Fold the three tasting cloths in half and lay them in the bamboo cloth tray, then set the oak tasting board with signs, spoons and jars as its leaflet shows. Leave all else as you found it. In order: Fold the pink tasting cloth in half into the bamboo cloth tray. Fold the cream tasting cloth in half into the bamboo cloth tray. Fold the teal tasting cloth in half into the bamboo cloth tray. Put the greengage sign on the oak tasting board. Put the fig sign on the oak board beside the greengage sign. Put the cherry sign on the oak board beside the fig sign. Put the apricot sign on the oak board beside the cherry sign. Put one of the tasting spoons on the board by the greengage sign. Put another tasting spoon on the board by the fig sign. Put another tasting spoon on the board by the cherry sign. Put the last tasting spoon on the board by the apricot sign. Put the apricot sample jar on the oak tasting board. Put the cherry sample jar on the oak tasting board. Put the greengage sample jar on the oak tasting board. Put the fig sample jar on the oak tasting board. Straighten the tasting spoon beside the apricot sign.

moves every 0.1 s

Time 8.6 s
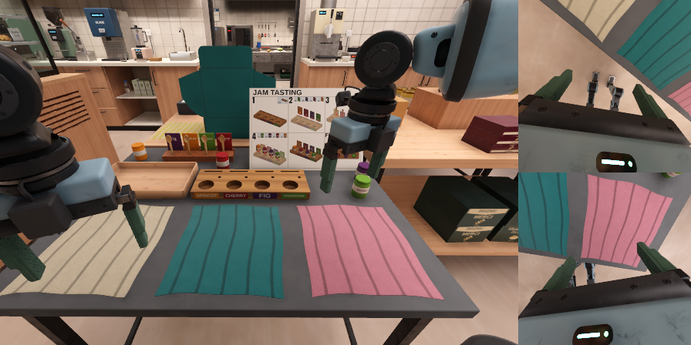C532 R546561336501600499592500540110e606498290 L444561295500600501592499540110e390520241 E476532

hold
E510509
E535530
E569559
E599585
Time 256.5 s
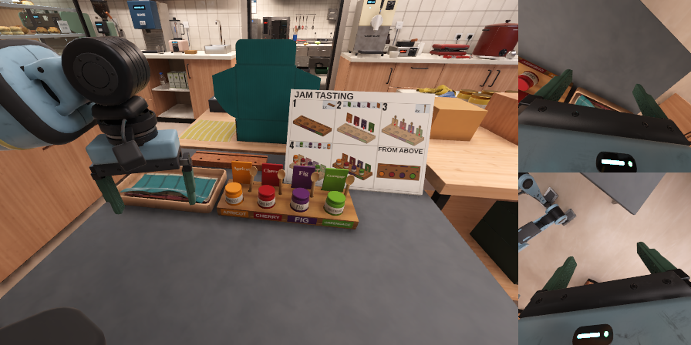C534 R597567233500600500579500561110e626527163 L455563320500600500402500480110e383533305 E528534

hold
hold
L508502510501493501492
L517504520501486501483
L521505524501484501500
L520504524502484502492
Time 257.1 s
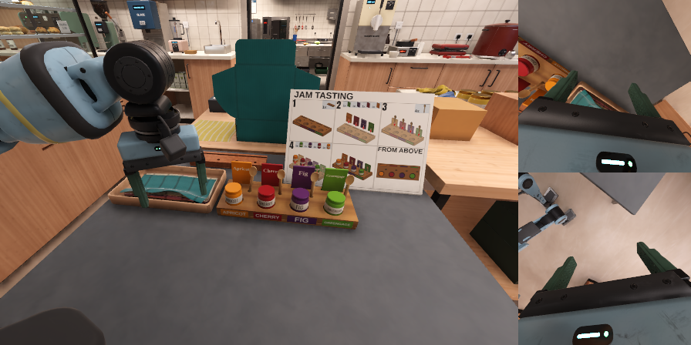C534 R597567233500600500579500561110e626527163 L461565327498600501407499462087e389532310 E528534

L519504523502484502500
L519504523502484501492
L519504523502484501500e523494511
L520504523502484501492e523493510
L520504524502484501500
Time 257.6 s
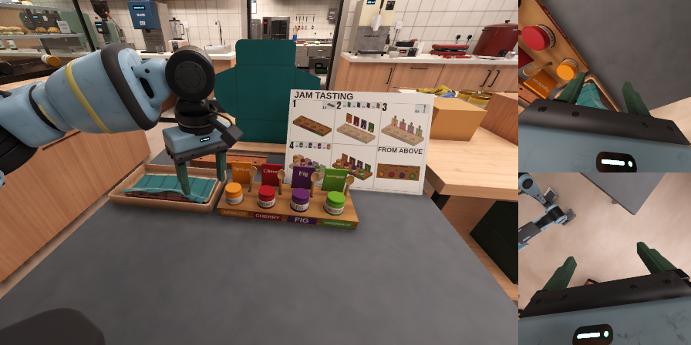C534 R597567233500600500579500561110e626527163 L472567340495600503423498436068e402530317 E528534

L519505523502484502491
L519504523502484502500
L519504523502484501492
L519504523502484501500
L520504523502484501492
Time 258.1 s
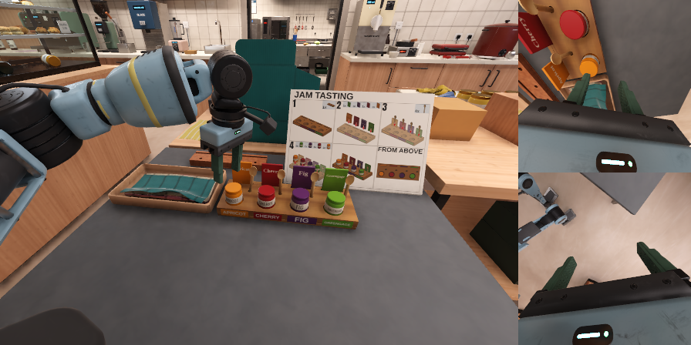C534 R597567233500600500579500561110e626527163 L483569353491600503446498416045e416529321 E528534

L520504523502484501500e529496505
L519504523502484502491e531496504
L519504523502484502500e532498503
L520505523502484501492
L520504523502484501500
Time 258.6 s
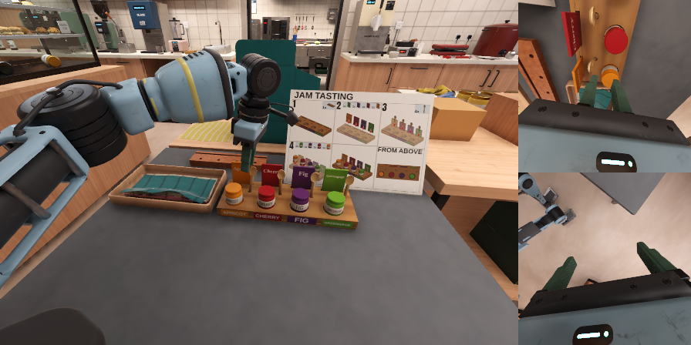C534 R597567233500600500579500561110e626527163 L493572366487599502475499403026e434528324 E528534

L518504521502485501500
L511502513501491501500
hold
hold
hold
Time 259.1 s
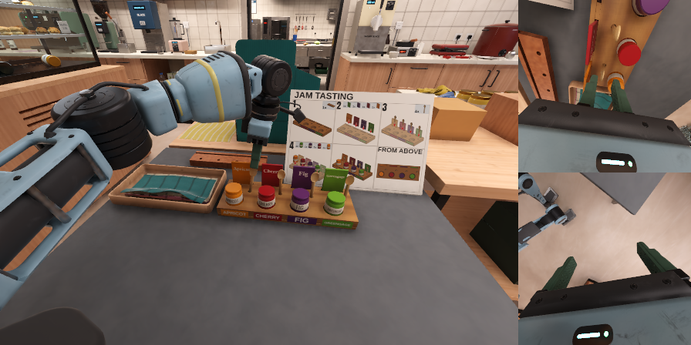C534 R597567233500600500579500561110e626527163 L497572370486599502485500401026e444529323 E528534

hold
hold
hold
L498516502
L496532503
L495533502
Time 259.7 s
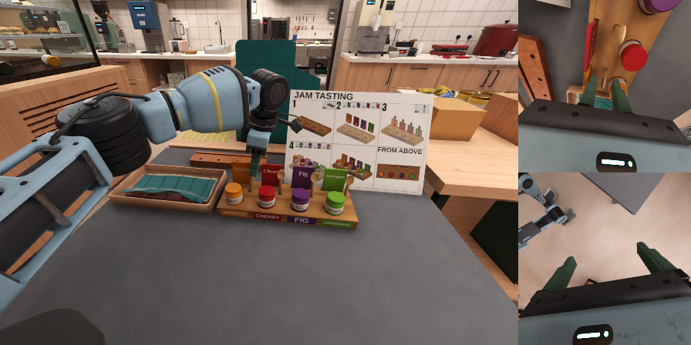C534 R597567233500600500579500561110e626527163 L496581371486599502485500401026e443533324 E528534

L496524500e494507502
L497520499e494507501
L498518499e495509501
L498512500e498504501
Le499501500
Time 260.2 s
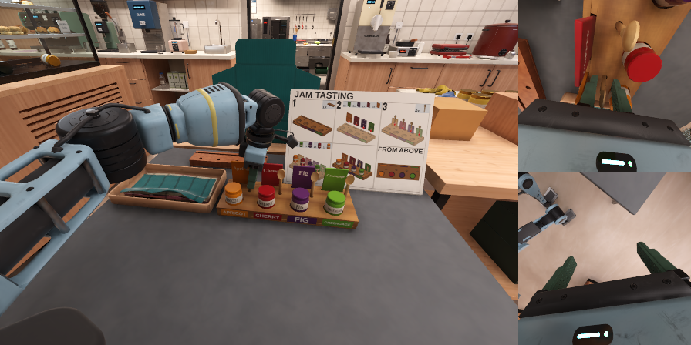C534 R597567233500600500579500561110e626527163 L495589371486599502485500401026e440536325 E528534

hold
L500500500500500500495
L500501500
L500500500500500500495
hold
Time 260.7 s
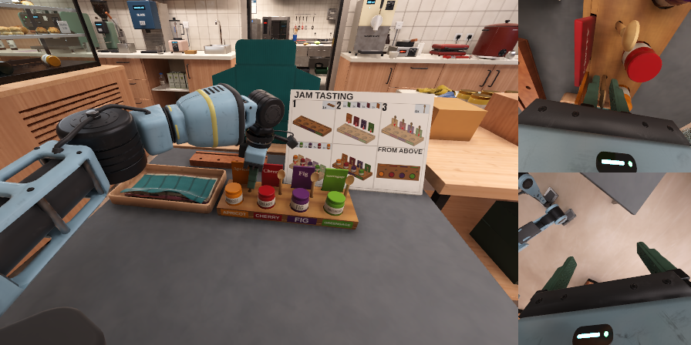C534 R597567233500600500579500561110e626527163 L495590371486599502485500401019e440537325 E528534

L500499500500500500495
hold
L501500500500500500495
hold
L500500500500500500497
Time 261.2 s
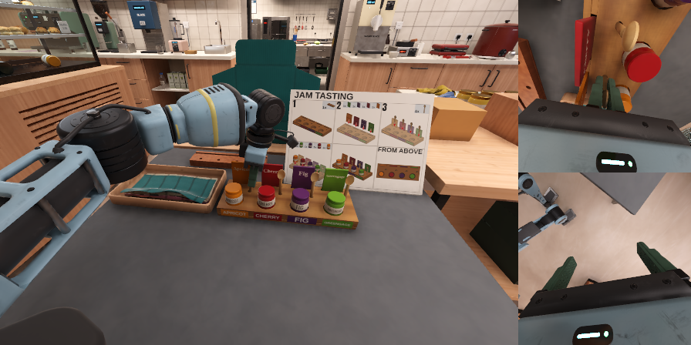C534 R597567233500600500579500561110e626527163 L495590371486599502485500401008e440537325 E528534

hold
hold
hold
L499500500500500498500
L499500500500500496500
L498500500499499495500
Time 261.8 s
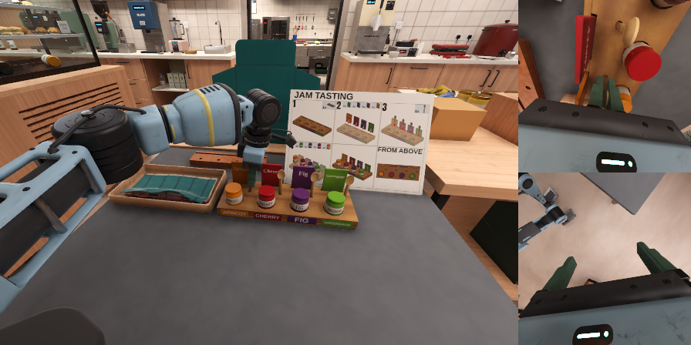C534 R597567233500600500579500561110e626527163 L495589371490599502485500401008e438537325 E528534

L498500500499500495500
L498500500499500496500
L499500500500500496500
L499500500500500495500
L499500500499500496500
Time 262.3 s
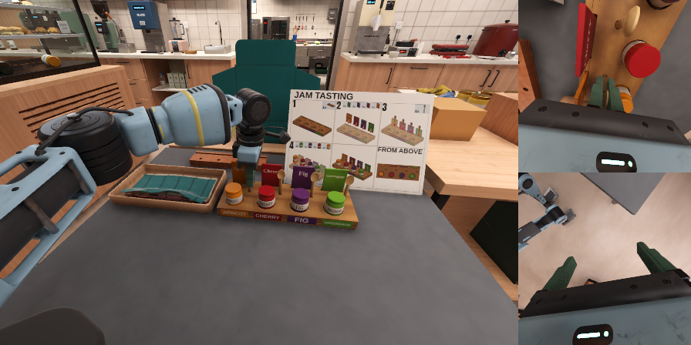C534 R597567233500600500579500561110e626527163 L494589371499600501486500401008e433538325 E528534

L499500500499500498500
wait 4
L500501500
L499502500
hold
L499502501500500500505
hold
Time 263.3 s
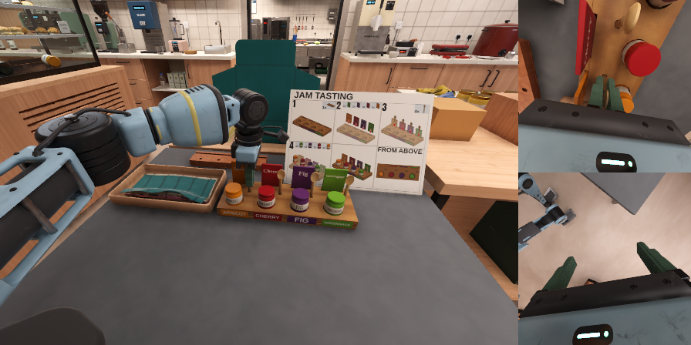C534 R597567233500600500579500561110e626527163 L494590371500600500486500401012e432538325 E528534

L500501500
hold
L500499500500500500507
L500500500
hold
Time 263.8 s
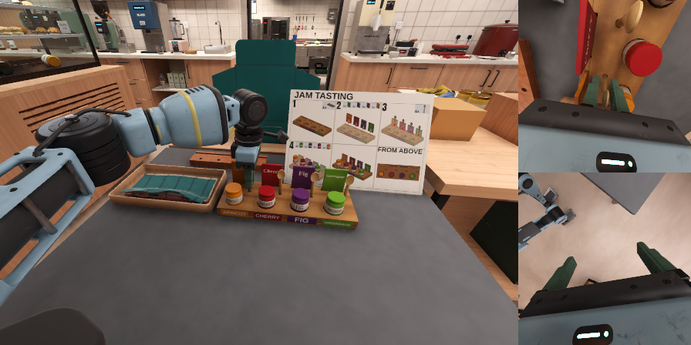C534 R597567233500600500579500561110e626527163 L493590371500600500486500401020e432538325 E528534

hold
L500498500
L500488500
L500477500
L500472500
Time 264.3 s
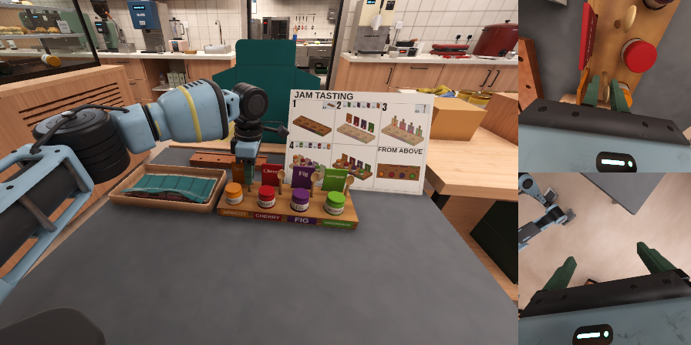C534 R597567233500600500579500561110e626527163 L494585371500600500486500401020e432537325 E528534

L500472500
L500473500
L500474501e504485497
L500484500
hold
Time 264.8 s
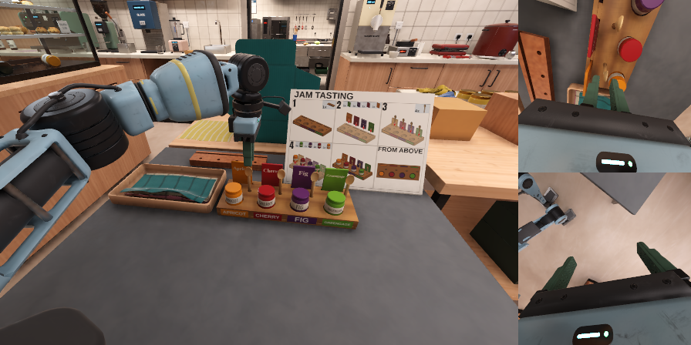C534 R597567233500600500579500561110e626527163 L493571371500600500486500401020e434530324 E528534

hold
hold
hold
L495495492500500500513
L489489483500500500525
L485487479
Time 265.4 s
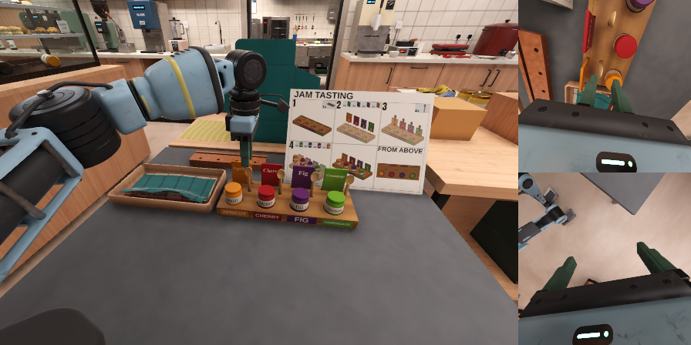C534 R597567233500600500579500561110e626527163 L491569367500600500486500401033e429529323 E528534

L484489477500500500525
L482491475
L478493472499500500513e468498493
L475495470e466497491
L474496469499500500513
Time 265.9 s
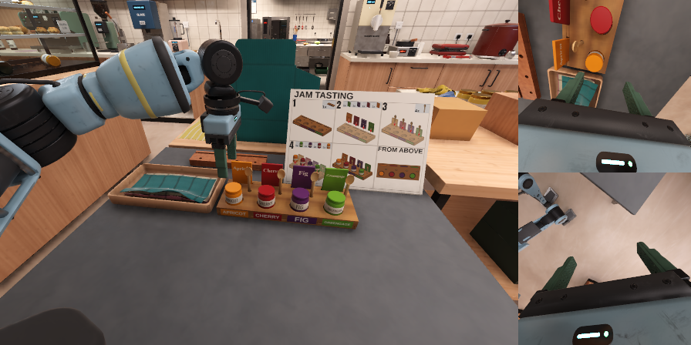C534 R597567233500600500579500561110e626527163 L480565353500600500485500401071e413528320 E528534

L474497469
L474498469500500500513
L474497469
L473496469499500500513
L474496469
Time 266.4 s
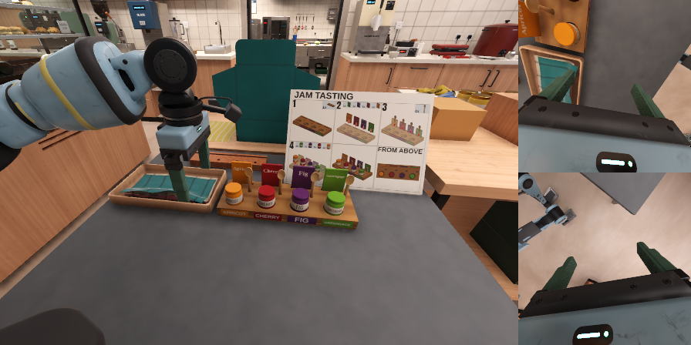C534 R597567233500600500579500561110e626527163 L466563336500600501486501401110e396530313 E528534

L476497471e474502484
L485499482e484499489
L495499494
L500500500
hold
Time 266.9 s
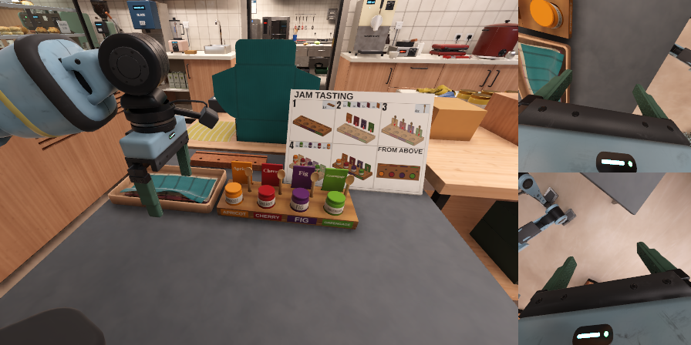C534 R597567233500600500579500561110e626527163 L459563328500600500486500401110e388530309 E528534

hold
hold
hold
hold
hold
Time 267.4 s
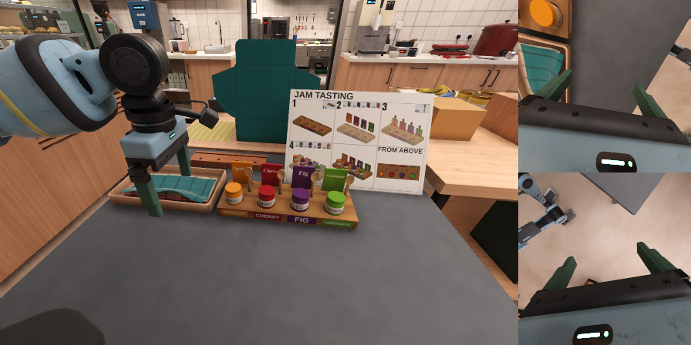C534 R597567233500600500579500561110e626527163 L459563328500600500486500401110e388531309 E528534

hold
hold
hold
hold
hold
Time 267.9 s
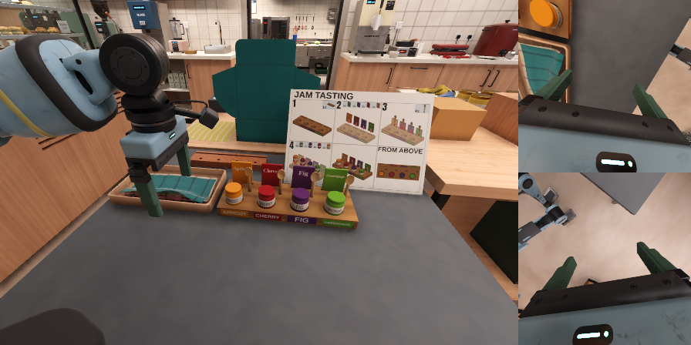C534 R597567233500600500579500561110e626527163 L459563328500600500486500401110e388531309 E528534

done
